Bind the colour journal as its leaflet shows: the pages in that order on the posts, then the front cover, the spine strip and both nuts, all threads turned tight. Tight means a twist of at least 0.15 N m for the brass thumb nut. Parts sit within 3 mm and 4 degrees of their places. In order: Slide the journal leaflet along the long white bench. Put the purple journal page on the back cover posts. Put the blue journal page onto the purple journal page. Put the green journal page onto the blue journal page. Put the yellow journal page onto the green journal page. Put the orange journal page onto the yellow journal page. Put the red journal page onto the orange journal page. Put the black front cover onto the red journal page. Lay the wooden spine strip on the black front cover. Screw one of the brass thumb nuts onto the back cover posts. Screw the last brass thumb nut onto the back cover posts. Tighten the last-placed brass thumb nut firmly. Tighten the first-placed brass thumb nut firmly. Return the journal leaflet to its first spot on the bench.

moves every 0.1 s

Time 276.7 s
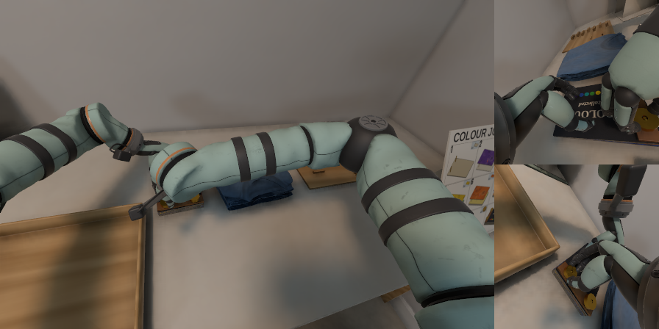C542 R467597324499600501443499582014t508525604i520553605m504551604e553540318 L465600346531593480437504422050t516490604i518427605m505428603e428550267 E476526

hold
Rt515523491i497485494
hold
Rt509512497i498492497m500498499
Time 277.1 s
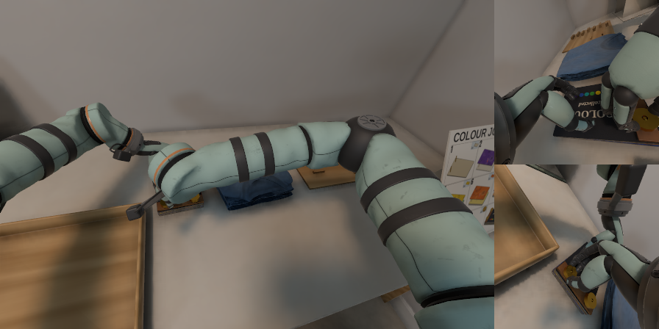C542 R467597324499600501444499583015t509525604i519553605m504551604e553540318 L465600346531593480437504422050t516490604i518427605m505428604e428550267 E476526

R498499500t499500500i501499500m500499500
Rt499499500i501500500m500501500
Rt500499500i501501500m500502500
R499499499499490499500t501499500i500502500m500503500e505499500
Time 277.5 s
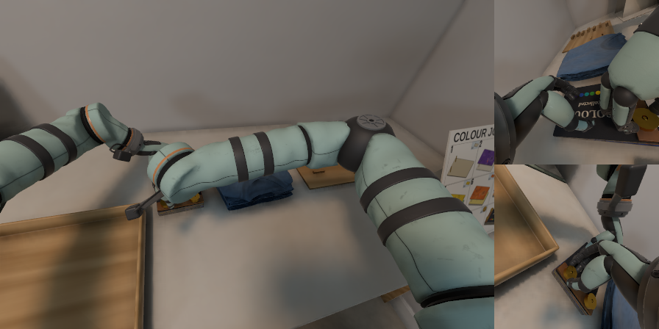C542 R467597324499600501444499583019t507522604i519554605m503553605e553540318 L465600346531593480437504422050t516490604i518427605m505428604e428550267 E476526

R500499499499471499500t501498500i500503500m500503500
R500500500499458500500t503495500i500506500m500507500
R501501501499454500500t504496500i499505500m500507500
R500501502500454500500t504497500m500505500
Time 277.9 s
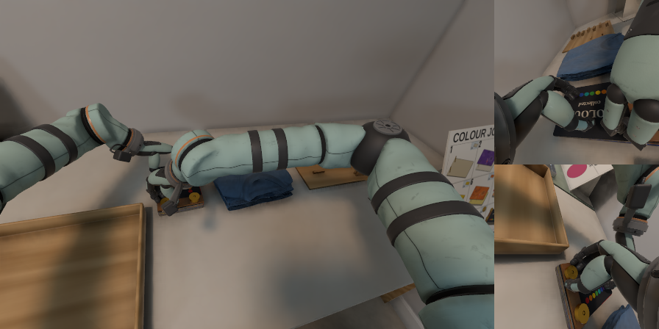C542 R467597324501600500413501550026t509519604i520558605m503558605e561542318 L464600346531593480437504422050t516490604i518427605m505428604e428550267 E476526

R499500502500454501500
R499500502499464501500t502500500i499500500
R499500501499483501500i499500500
hold
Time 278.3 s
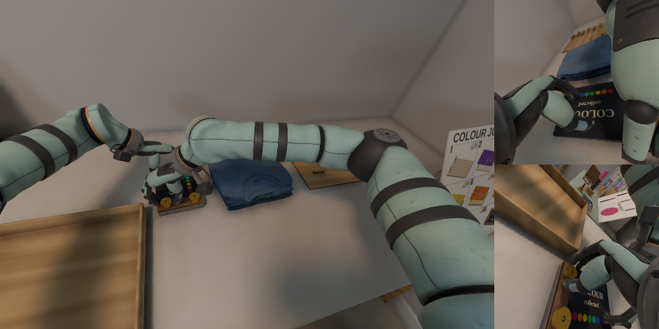C542 R467598324500600501400500495030t512518604i518560605m503561605e562545318 L465600346531593480437504422050t516490604i518427605m505428604e428550267 E476526

hold
hold
R500500501t500505500i500495500m500495500
Rt500510500i500490500m500490500
Rt501507499i500496499m500498500
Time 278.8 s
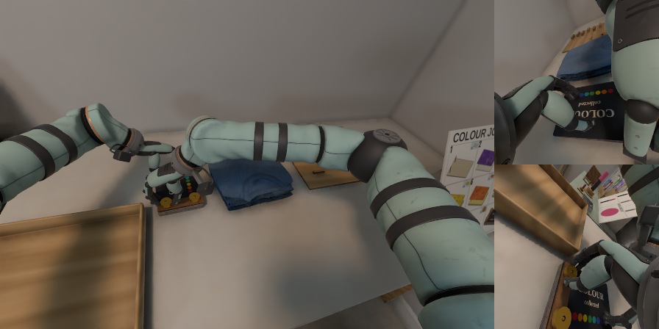C542 R467598324500600500400500494023t512521604i518556605m503557605e562546318 L465600346531593480437504422050t516490604i518427605m505428604e428550267 E476526

Rt500498500i500499500m500499500
R499501500500499500500m500496500
Rt501511498i500491498m500495499
Rt503524492i499483495m500491497
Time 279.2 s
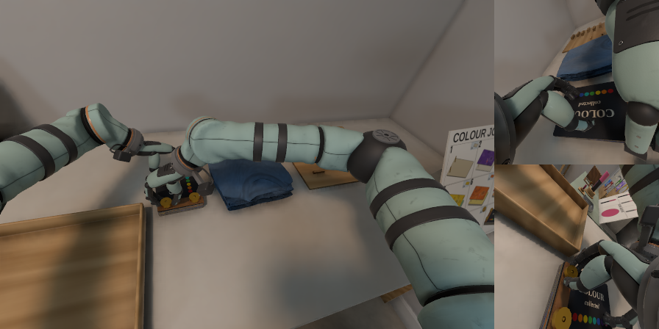C542 R467598324500600500400500493018t512522604i518554605m503553605e562546318 L465600346531593480437504422050t516490604i518427605m505428604e428550267 E476526

Rt504533486i499478491m501490495
R500499501
Ri499479491
Rt505530487m500490496
R499498500
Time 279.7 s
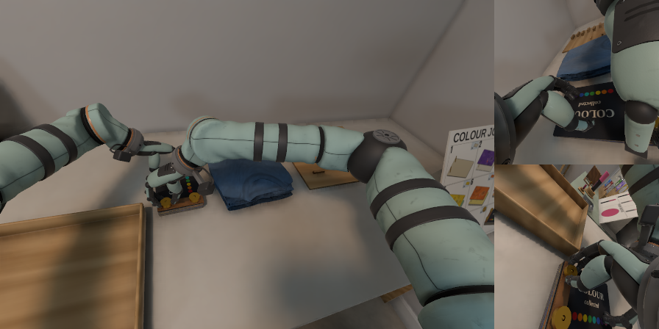C542 R467598324500600500400500493014t512525604i523552605m504552604e562546318 L465600346531593480437504422050t516490604i518427605m505428604e428550267 E476526

R499498499500503500500
R500499499500508500500
R500499500500511500500t506529488i493482492m500492496
R499499501500512500500t508527489i492483493
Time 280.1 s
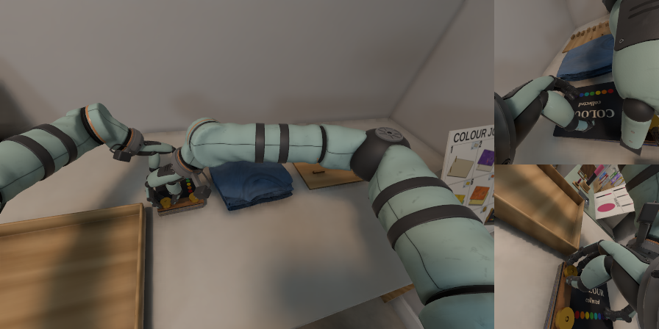C542 R467598324500600501400500504014t510525604i524550605m503552605e562544318 L465600346531593480437504422050t516491604i518427605m505428604e428550267 E476526

R499499500499513500500t508525490i492484493
R499499500500513500500t509524491m501493497
R499499500500513500500t510523491i499483493m501494497
R500499500500513500500i500484494m501494498
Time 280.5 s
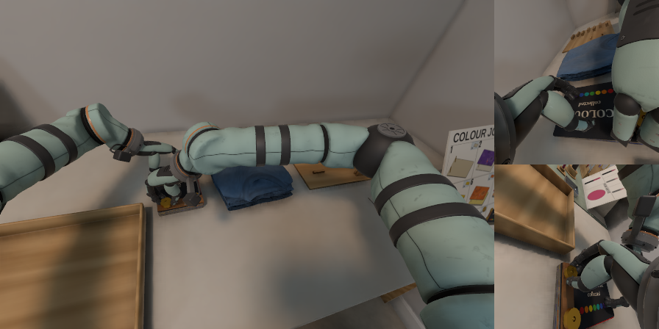C542 R467598324500600500403500523016t508524604i517553605m503551604e562542318 L465600346531593480437504422050t516490604i518427605m505428604e428550267 E476526

R500499501500513500500t512524491
R500499500500513500500
R499499500500513500500i497483493e495495501
R499499501500513499500t510523491i497484493
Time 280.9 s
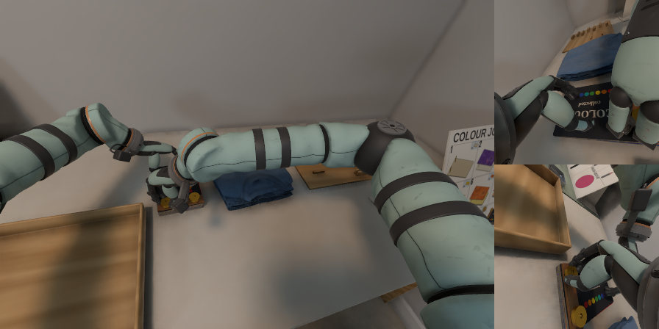C542 R467597324499600500409499541015t514524604i519552605m503552605e561541318 L465600346531593480437504422050t516490604i518427605m505428604e428550267 E476526

R500500502500513499500t506523491
R500500502500513500500t506524490i498484493m501492496
R501500502500513500500t506526489i498483493
R501500503500513500500t507527489m501491496
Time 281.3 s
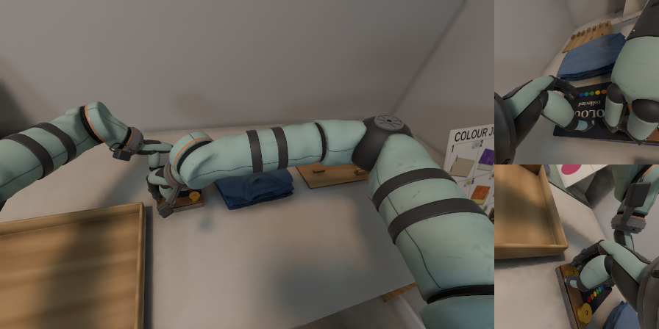C542 R467597323499600500417499555016t513524604i518552605m503553605e559539318 L465599346531593480437504422050t516490604i518427605m505428604e428549267 E476526

R500500502500510500500t507529488i499480492m500490496
R500499501500505500500t507531486i501479491m500491496
hold
R500500501i503480492
Rt507530487m501493497
Rt503516495i502490497m500496499
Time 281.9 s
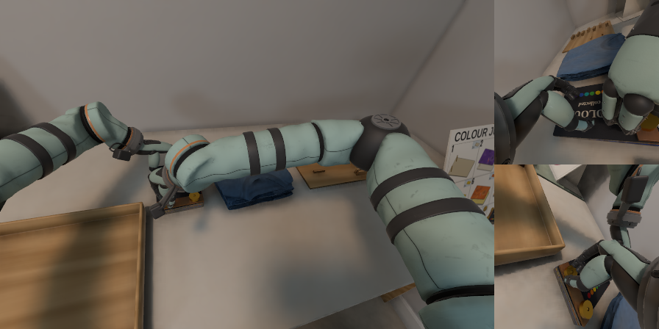C542 R467597324499600501423499564016t513524604i515553605m504551604e558539318 L465599346531593480437504422050t516490604i518427605m505428604e427549267 E476526

Rt499500500i498500500m499500500
Rt500499500i498501500m499501500
Rt500498500i498501500m500502500
Rt501499500i499502500m500502500
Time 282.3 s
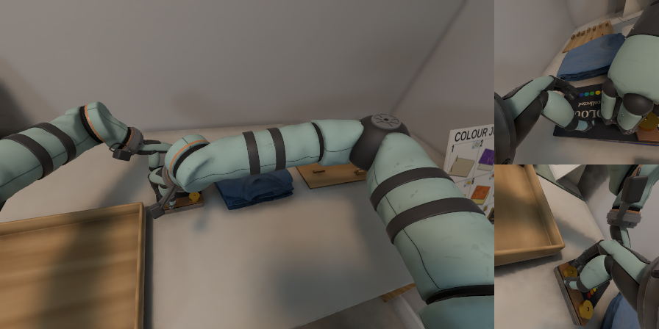C542 R467597324499600500424499564021t513521604i514556606m503553605e558539318 L465599346531593480437504422050t516490604i518427605m505428604e427549267 E476526

Rt501498500i499502500m500503500
Rt500495500i501506500m500507500
Rt500496500i502505500
Rt500498500i502503500
Ri503501500
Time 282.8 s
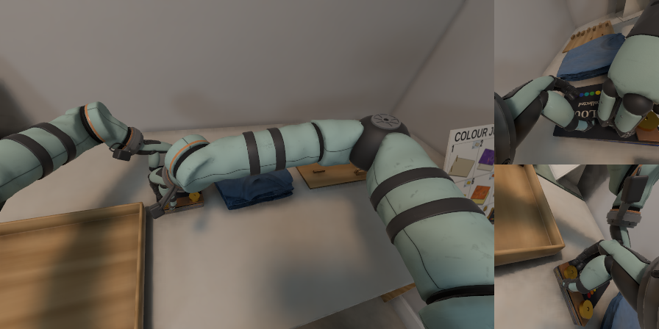C542 R467597324499600500424499565030t513517604i515561606m503559605e558539318 L465599346531593480437504422050t516490604i518427605m505428604e427549267 E476526

hold
Ri502500500
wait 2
R499496500 L501507497
R500491500m501501500 L501499497
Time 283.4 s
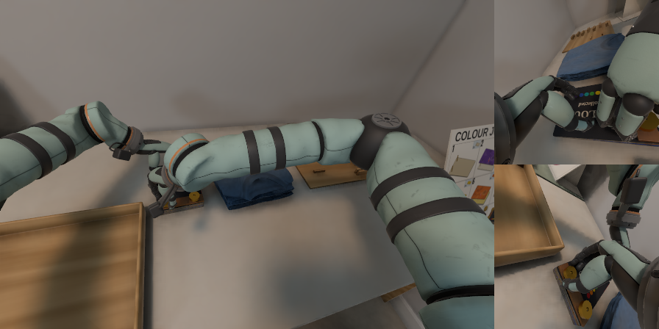C542 R467596323499600500424499565030t513517604i518561606m503560605e558539317 L465599345531593480437504422050t515491604i518427605m505428604e427549266 E476526

R504486501500500499500 L498490496
R510481501 L495481494
R524476501500501497500 L489474490t499502500
R538474501500502494500 L483473487
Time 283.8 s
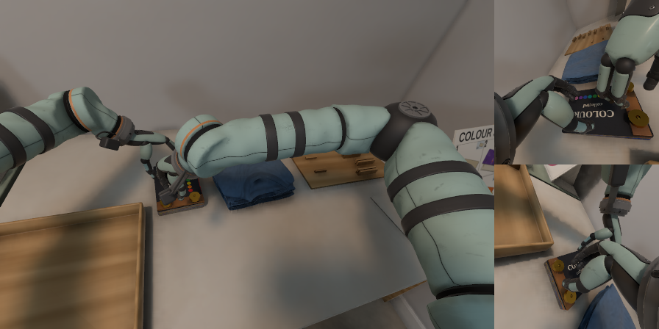C542 R475587324503600501424502565031t513517604i518561606m504561605e564532316 L462591342530593480437504422055t513494604i518427605m503427605e421544263 E476526

R548478501500503491500 L477474486
R554482501499504489500 L474475486
R557484500499504488500 L473476486
R558484499499504487500 L474476486
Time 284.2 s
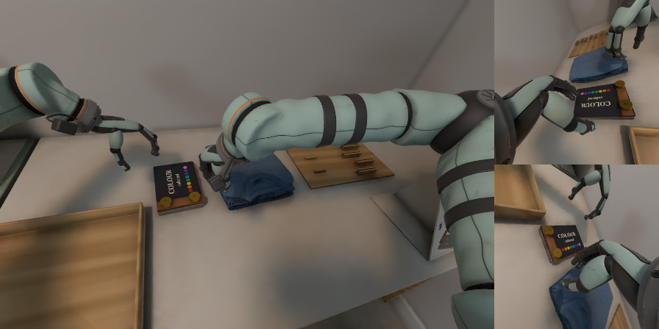C542 R496580325515599500428511569031t513517604i518561606m504561605e580524311 L452581338530593480437504422055t513495604i518427605m503427605e411537257 E476526

R558484499499504487500 L479480488
R557484500499504487500 L486486491
R558485500499504487500 L493493495
R558484500499504487500
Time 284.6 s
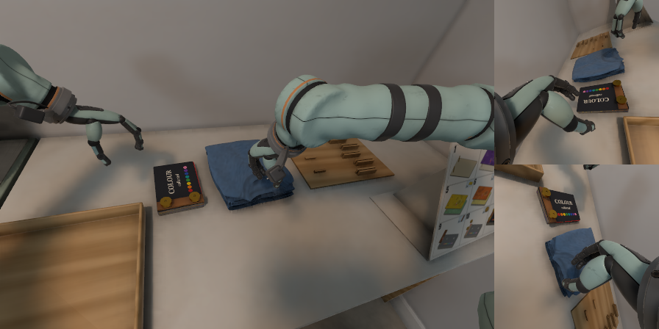C542 R525573326534594499436524573031t513517604i518561606m504561605e597518302 L445575335531593480437504422055t513495604i518427605m503427605e406533254 E476526

R558484500499504487500
R558484500499504486500
R557484499499504486500
R557484500499505487500
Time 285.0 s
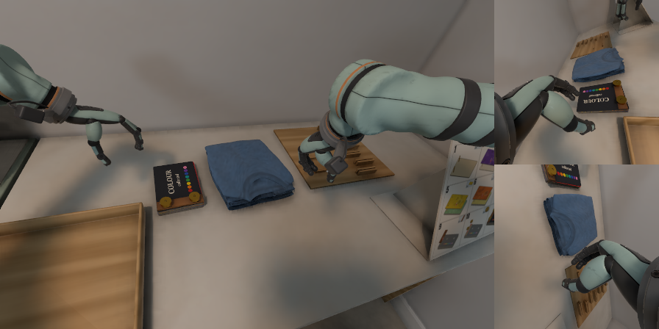C542 R547566326549587496445534576031t513517604i518561606m504561605e611517290 L445575335531593479437504422055t513495604i518427605m503427605e406533254 E476526

R558484500499505487500
R558484500499504487500
R558483500499504487500
R558483499500504486500 L499499498
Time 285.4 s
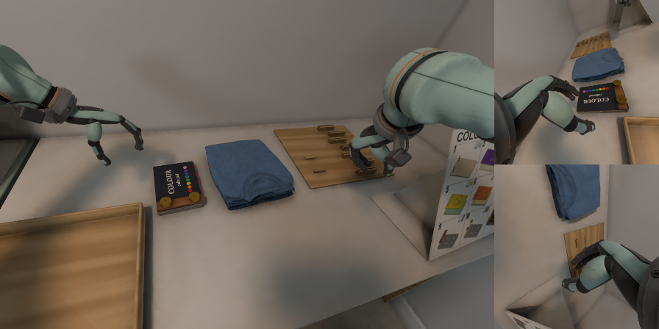C542 R576559327564576492458544579031t513517604i518561606m504561605e621518277 L445575335531593479437503422055t513495604i518427605m503427605e406534254 E476526

R557485499500504487500
R554487501499504488500
R548491502499503491500e508506484
R540496503500502494500e507508487
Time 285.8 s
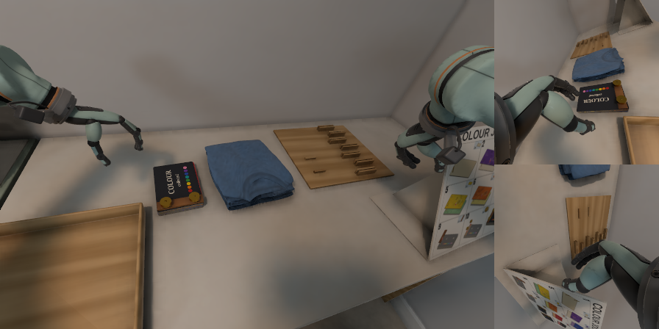C542 R598555328574566488468550581031t513517604i518561606m504561605e626521266 L445575335531593479437503422055t513495604i518427605m503427605e406534254 E476526

R529499503
R519501502500500498500
R509500501
hold
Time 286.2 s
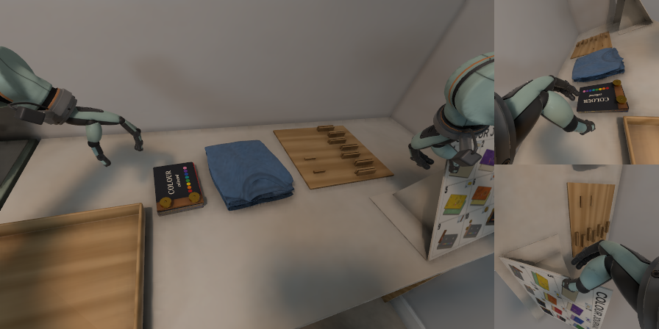C542 R605555329575565488470550581031t513517604i518561606m504561605e628523262 L444576335531593479437503422055t513495604i518427605m503427605e406534254 E476526

hold
hold
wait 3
R499497497 L500499499
hold
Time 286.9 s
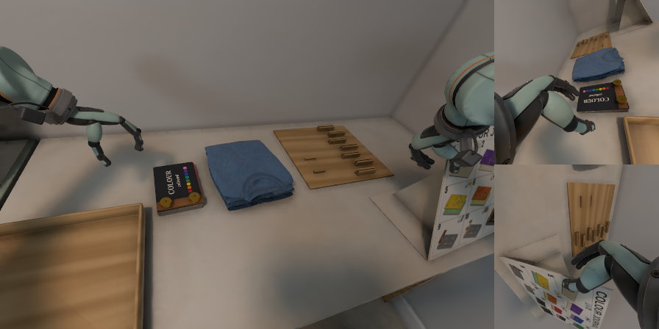C542 R605555329575565488470551581031t513517604i518561606m504561605e628523262 L445576335531593479437503422055t513495604i518427605m503427605e406534255 E476526

hold
R507503498t500501500i500498500 L500499498
R515508498t500505500i500494500m500496500
R519512497
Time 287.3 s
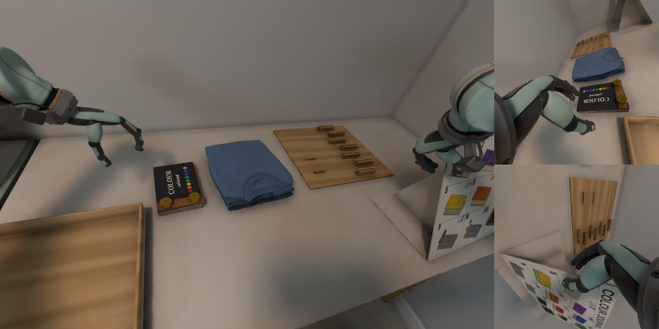C542 R609557329575565488470551581029t513519604i518559606m504560605e629524259 L445576335531593479437503422055t513495604i518427605m503427605e407534255 E476526

R519512497t500505500i500494500m500496500
R514509497t500504500i500494500m500496500
R508505498501499500500t500504500i500494500m500496500
R503501499t500504500i500494500m500496500
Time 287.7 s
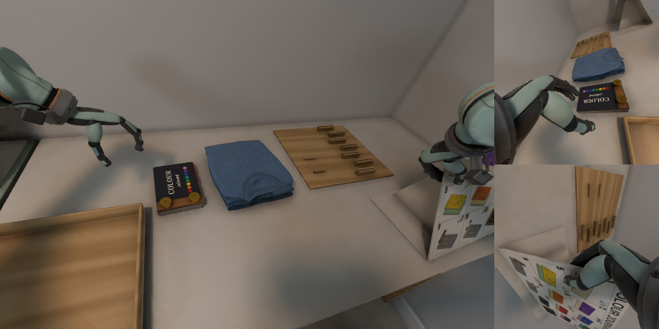C542 R615562329575565489469550581015t513525605i518551606m504555605e630525255 L445576335531593479437503422055t513495604i518427605m503427605e406534255 E476526

Rt500504500i500493499m500496500
R500498498t499504500i500493499m500496500
Rt499504500i500494500m500496500e500503504
Rt500505500m500496500
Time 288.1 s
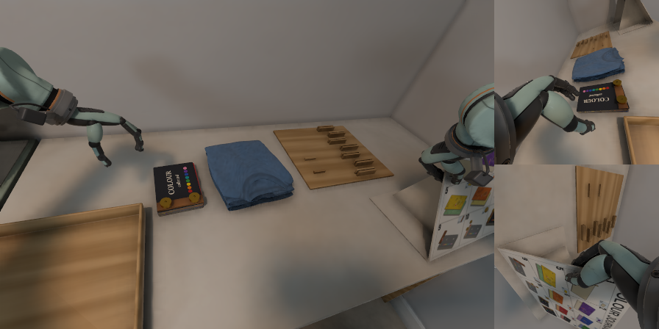C542 R615562329575565489469550581006t513529605i518545606m504550605e631527254 L445576335531593479437503422055t513495604i518427605m503427605e406534255 E476526

Rt500505500i500501500m500496500
Rt500505500i500502499m500496500
Rt500500499i500502499m500495500
Rt500500499i500502499m500495500
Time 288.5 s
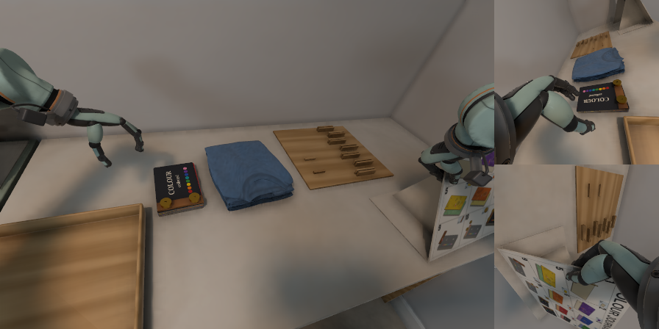C542 R615563329575565489469550581001t513531605i518544606m504545605e631527255 L445576335531593479437503422055t513495604i518427605m503427605e407534255 E476526

Rt500503499i500498499m499500500
Rt501509498i500491497m500500499
Rt501514496i499488496m500499498
Rt502516495i499487495m500497498
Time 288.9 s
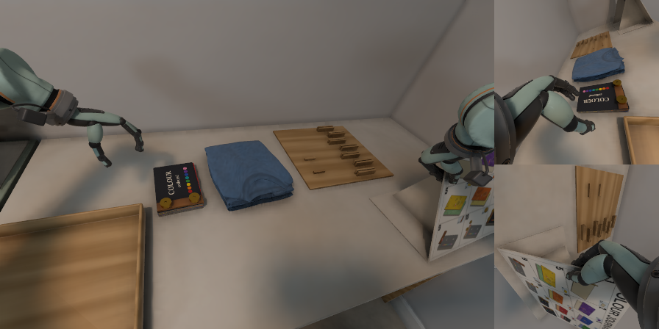C542 R615563329575565489469550581000t513532605i518543606m504545604e631527255 L445576335531593479437503422055t513495604i518427605m503427605e406534255 E476526

hold
hold
R497498498
R495498497t500516494i494489495m500499500
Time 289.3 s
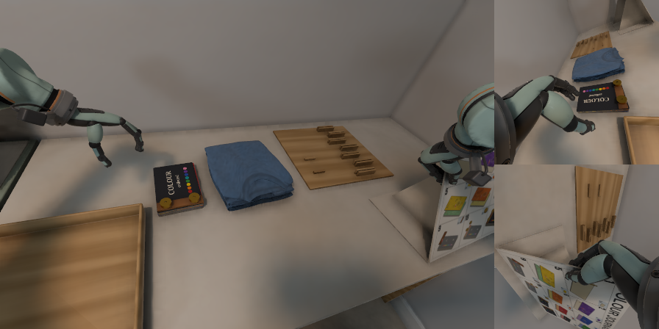C542 R615562329575565489469550581000t514531605i523541605m503543604e631527255 L444576335531593479437503422055t513495604i518427605m503427605e406534255 E476526

R491499496
R487499495
R482498494
R477497493500501501500
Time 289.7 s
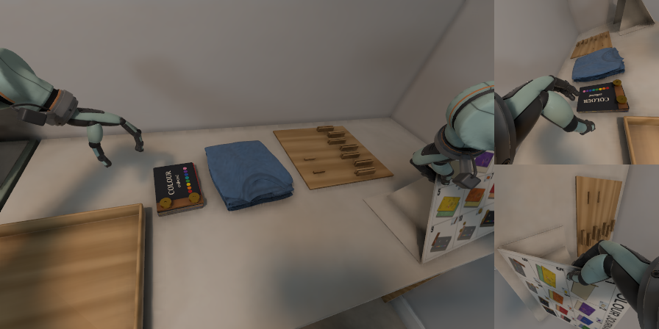C542 R610563327575565489469550581000t511532605i517543606m503544605e630525256 L444576335531593479437503422055t513495604i518427605m503427605e406534255 E476526

R475497492t504516494
R474498492
R474498491
R474498491
